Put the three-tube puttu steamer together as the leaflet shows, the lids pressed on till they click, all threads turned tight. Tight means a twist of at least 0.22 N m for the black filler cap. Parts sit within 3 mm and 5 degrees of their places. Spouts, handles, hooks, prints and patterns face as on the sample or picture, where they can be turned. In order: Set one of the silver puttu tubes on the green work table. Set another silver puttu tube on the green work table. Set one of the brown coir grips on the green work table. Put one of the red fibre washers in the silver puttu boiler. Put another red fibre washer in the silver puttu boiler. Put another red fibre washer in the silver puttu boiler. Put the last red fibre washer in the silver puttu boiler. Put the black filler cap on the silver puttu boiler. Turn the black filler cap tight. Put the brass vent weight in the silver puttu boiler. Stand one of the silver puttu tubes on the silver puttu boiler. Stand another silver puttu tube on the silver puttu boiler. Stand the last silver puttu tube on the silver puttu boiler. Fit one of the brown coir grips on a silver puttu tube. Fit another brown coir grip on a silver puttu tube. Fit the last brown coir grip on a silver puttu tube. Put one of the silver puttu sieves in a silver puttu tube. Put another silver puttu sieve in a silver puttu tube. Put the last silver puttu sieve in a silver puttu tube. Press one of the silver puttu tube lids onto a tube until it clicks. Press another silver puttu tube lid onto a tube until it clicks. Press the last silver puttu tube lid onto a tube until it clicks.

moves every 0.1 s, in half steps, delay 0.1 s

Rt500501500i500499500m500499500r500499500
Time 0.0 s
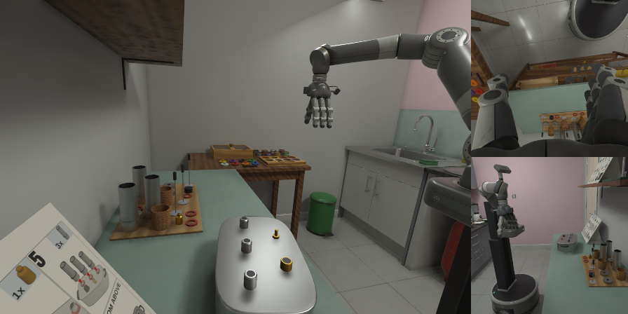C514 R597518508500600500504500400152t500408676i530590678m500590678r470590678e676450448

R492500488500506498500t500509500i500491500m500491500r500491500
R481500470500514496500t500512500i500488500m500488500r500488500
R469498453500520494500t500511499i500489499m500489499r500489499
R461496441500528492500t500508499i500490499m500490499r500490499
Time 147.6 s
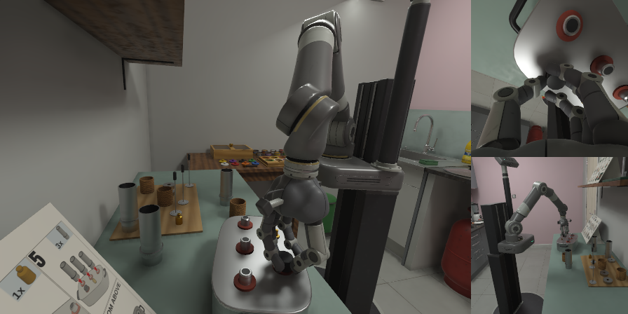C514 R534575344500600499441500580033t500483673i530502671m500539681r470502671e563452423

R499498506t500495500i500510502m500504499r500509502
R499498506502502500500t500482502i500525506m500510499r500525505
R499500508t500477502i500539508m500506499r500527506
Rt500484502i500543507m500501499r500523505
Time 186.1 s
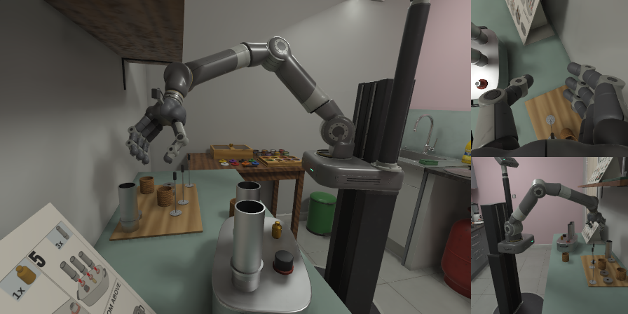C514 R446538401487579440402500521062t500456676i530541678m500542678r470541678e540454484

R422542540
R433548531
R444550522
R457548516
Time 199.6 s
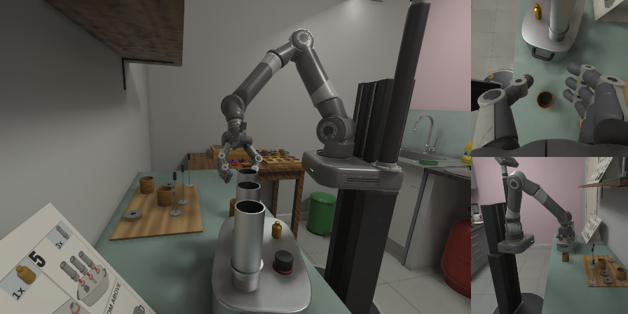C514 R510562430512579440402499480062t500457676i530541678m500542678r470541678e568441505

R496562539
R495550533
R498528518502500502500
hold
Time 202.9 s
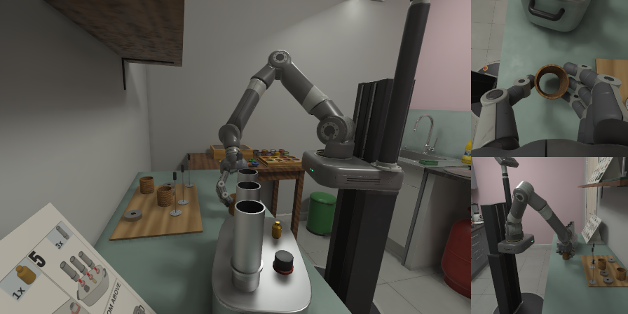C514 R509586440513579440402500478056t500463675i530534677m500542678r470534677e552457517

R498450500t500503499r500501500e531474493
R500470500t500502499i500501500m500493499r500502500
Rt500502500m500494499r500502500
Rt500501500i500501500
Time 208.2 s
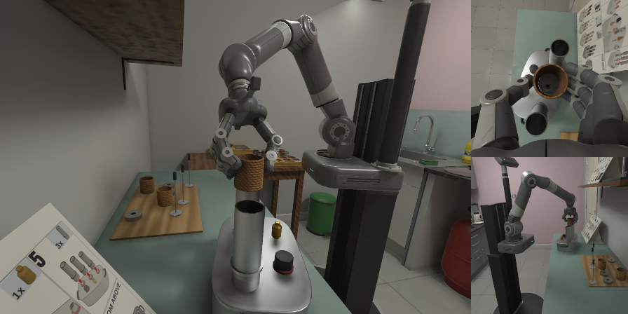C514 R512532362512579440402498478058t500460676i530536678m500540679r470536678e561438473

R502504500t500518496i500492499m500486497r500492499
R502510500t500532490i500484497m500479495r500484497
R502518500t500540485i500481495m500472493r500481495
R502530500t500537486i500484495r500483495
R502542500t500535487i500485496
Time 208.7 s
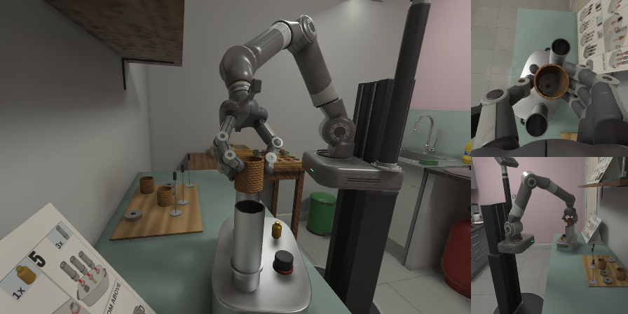C514 R512533362512579440402498478054t500463675i530531677m500540678r470533677e561438473

R500554500t500532489i500487497m500474494r500485496
R500562500t500531490i500488497r500486497
R500562498t500530490m500475494
R502558498t500529491i500490497m500476494r500487497
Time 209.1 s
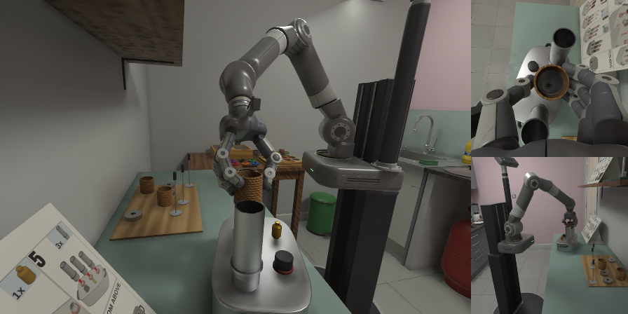C514 R512543362512579440402498478054t500463675i530530677m500540678r470532677e555441473

R500554500t500528491
R500548500t500527492m500476495
R500540500i500491497r500488497
R500534500m500477495
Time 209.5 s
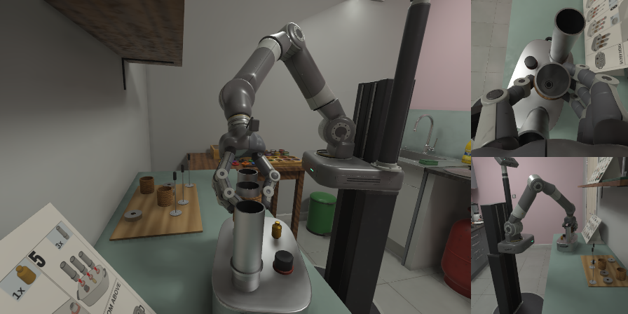C514 R512553362512579440402498478054t500463675i530531677m500540678r470533677e550445472

R500530500
R500528498
R500526498
R502524498
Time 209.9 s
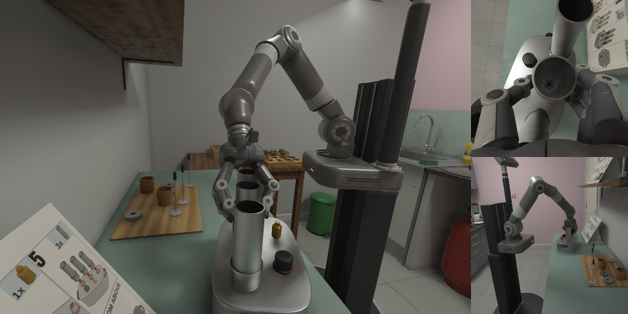C514 R512559362512579440402498478054t500463675i530531677m500540678r470533677e546447472

R502526498t500528491i500489497m500479496
hold
R500522500
hold
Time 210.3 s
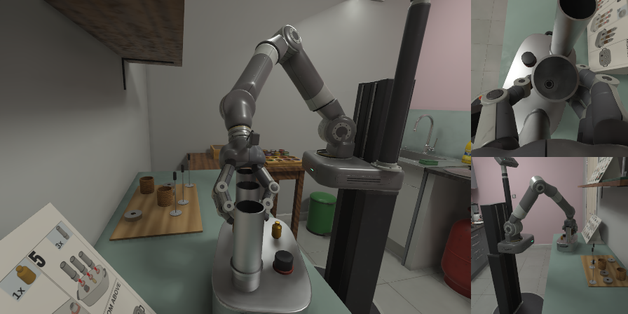C514 R513560361511580441402497478054t500463675i530531677m500540678r470532676e547447471

Rt500522494i500491498m500484498r500491499
R500516500t500508499i500497500m500494500r500497500
R500510502t500499500i500501500m500501500r500501500
R498504502t500498500i500502500m500502500r500502500
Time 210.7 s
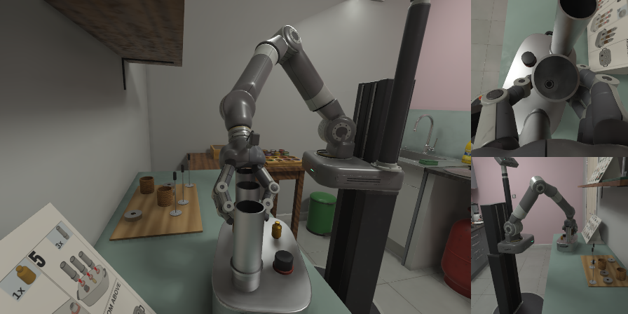C514 R513560362511580441402498478056t500463675i530532678m500541679r470533677e547447471

R496500500t500497500i500503500m500503500r500503500
R496498500t500496500i500503500m500504500r500504500
R496500500t500495500i500509499r500507500
R496500498t500495500i500508500m500500499r500506501
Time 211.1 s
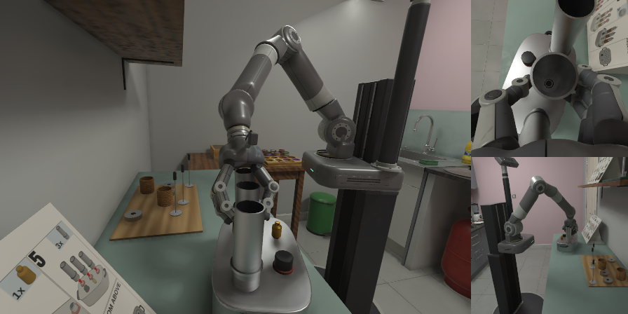C514 R512559362512580441402498478063t500459675i530536678m500545679r470537677e547447471

R496496498t500497500i500505500m500497499
R498480498r500502501
R498460500
R500440500
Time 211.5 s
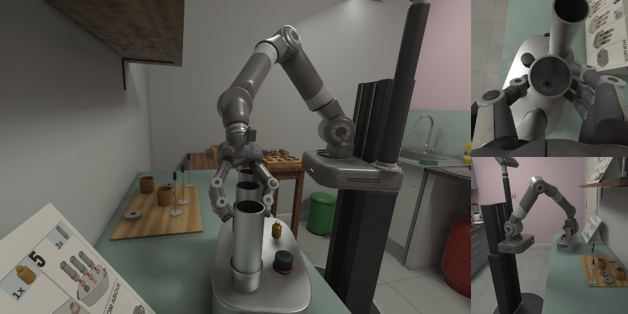C514 R511556362512579440402498478065t500455675i530542678m500543678r470542678e547447472

R500428500
R500426500i500501500
R500432502
R493448511
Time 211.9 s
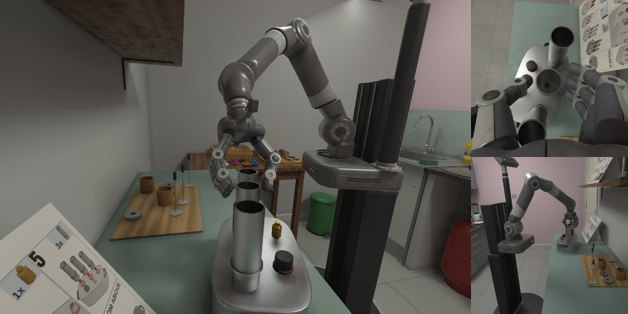C514 R511541362512579440402498478064t500455675i530542678m500543678r470542678e556441473

R484464524500502498500
R472478541500508498500
R460486558500514500500
R451492571500520500500e521490530
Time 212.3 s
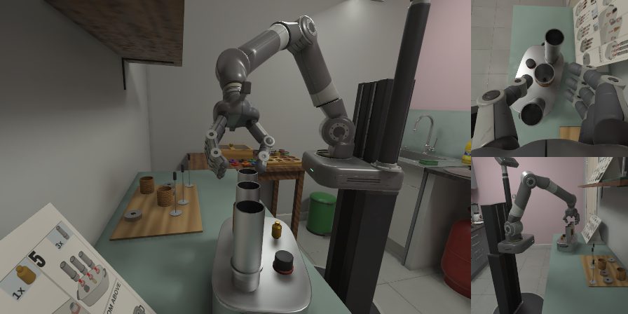C514 R507533369509579440402499483064t500455675i530543678m500543678r470542678e561438475

R444498580500524500500
R438502585500528498500
R434504583500528500500
R434508583500530500500
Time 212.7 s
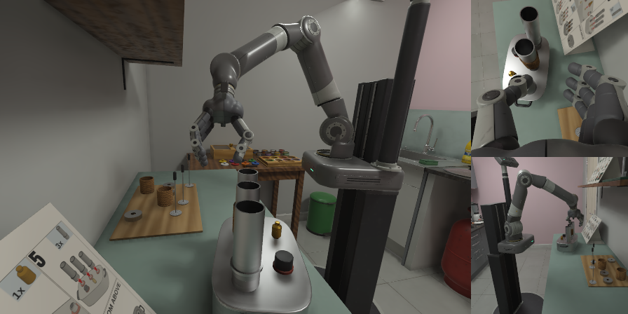C514 R493533387498579439400499502064t500455675i530543678m500543678r470542678e566436481

R436512583500532500500
R434512581500532500500
R434512579500532500500
R434514579500534500500
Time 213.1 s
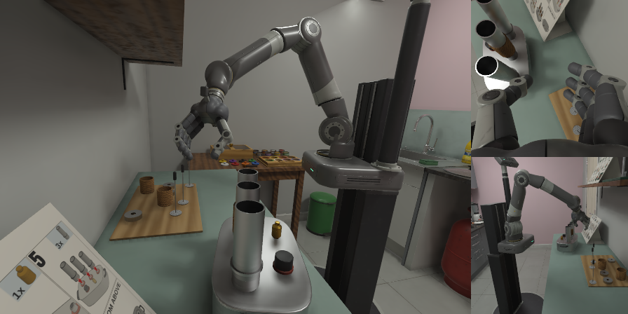C514 R478535405483579441403499526064t500455675i530543678m500543678r470542678e568435485

R434516581502534500500
R434516579502534500500
R433518577500534502500
R433518577500534502500
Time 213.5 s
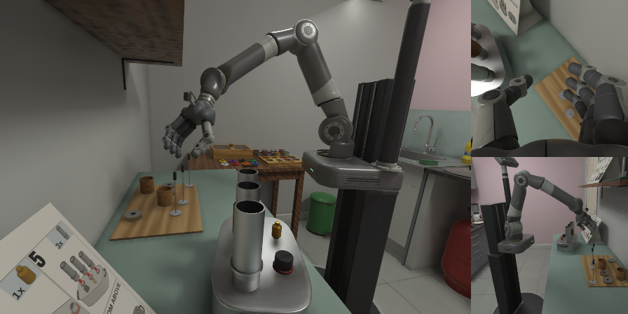C514 R463539423469579447414500550064t500455675i530543678m500543678r470542678e567436487

R434520579500534500500
R433522577500534500500
R433522575500534502500
R433524575502534502500
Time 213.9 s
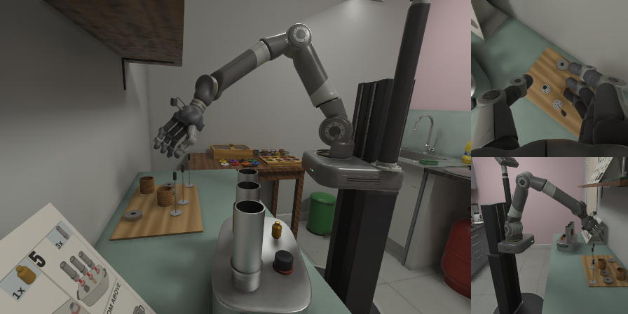C514 R447543441457579456429501571064t500455675i530543678m500543678r470542678e562439489

R433526575502532502500
R433532575500532502500
R435534573500530502500
R435538571500528502500
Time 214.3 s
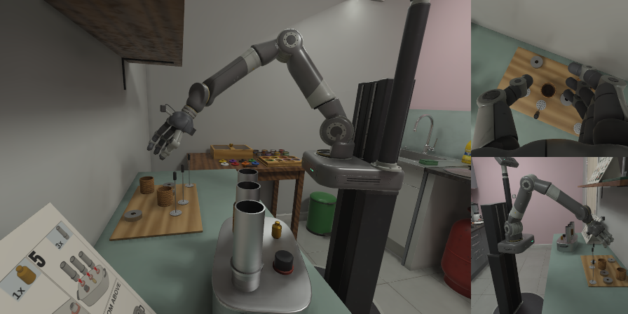C514 R432550458447579468449500586064t500455675i530543678m500543678r470542678e554444490

R437544571502528500500
R441550568502526500500
R442554564500520502500
R447560558500512502500
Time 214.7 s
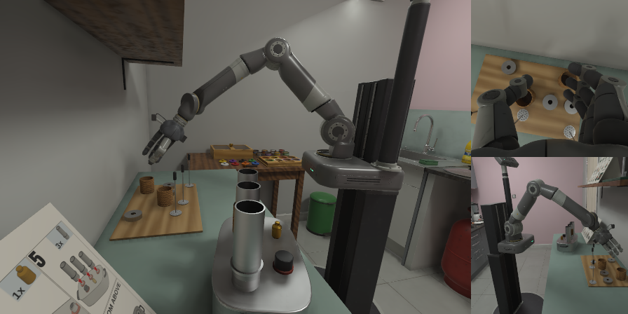C514 R418560474443579479467500594064t500455675i530543678m500543678r470542678e543452489

R455560553
R466552542
R475542531
R485524516
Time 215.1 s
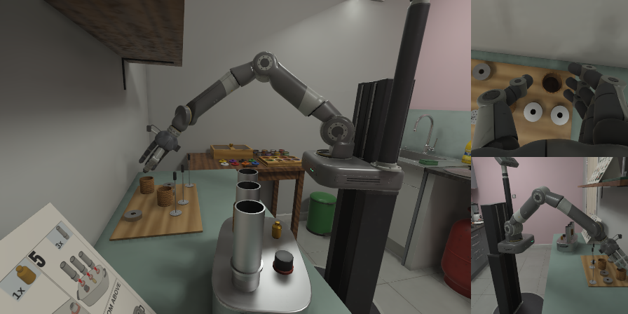C514 R409573485442579481470500595064t500455675i530543678m500543678r470542678e534464494

hold
hold
hold
hold
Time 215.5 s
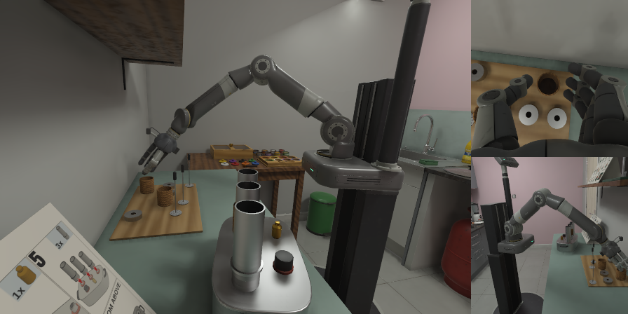C514 R408575486441579482470500595064t500455675i530543678m500543678r470542678e532467496

hold
R500522500t500496500i500504500m500504500r500504500
R500542500
R500550500r500504500
R502544500
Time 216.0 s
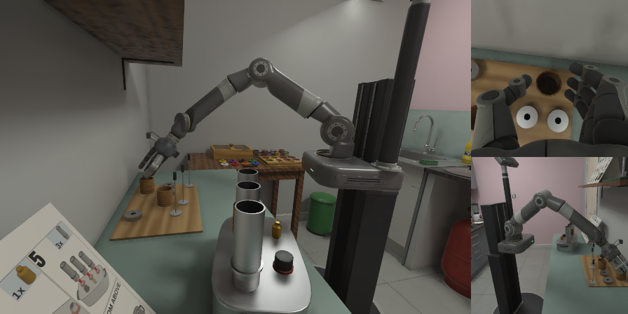C514 R408581486441579482470500595070t500453675i530546678m500546678r470545678e530469497

R502538500
R500534500
R500528500
R500520500
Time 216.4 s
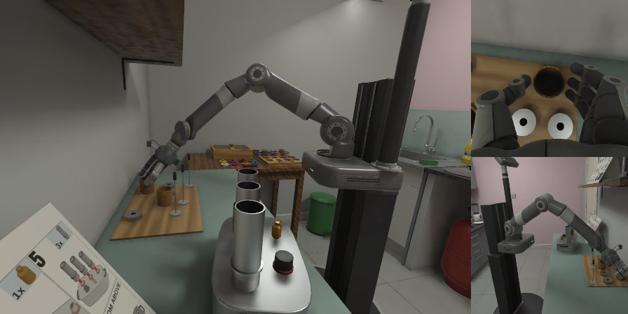C514 R408589486441579482470500595071t500452675i530546678m500546678r470546678e528474499

hold
hold
R502500500
hold
